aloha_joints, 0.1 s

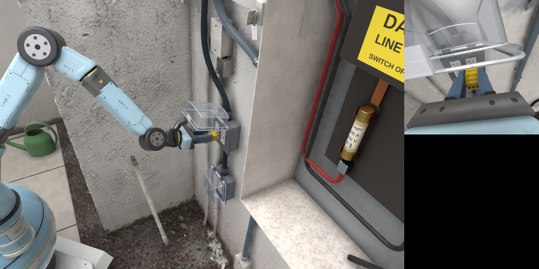R joints -61 41 -40 111 -27 -49 -140, 826 469 987, 68 68 -27, 71 -71 0, 29. Camera 1093 -384 1748, -24 72 -65, 95 32 0
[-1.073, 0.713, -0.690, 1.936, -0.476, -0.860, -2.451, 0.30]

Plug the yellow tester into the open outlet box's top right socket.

[-1.067, 0.729, -0.684, 1.901, -0.476, -0.843, -2.439, 0.01]
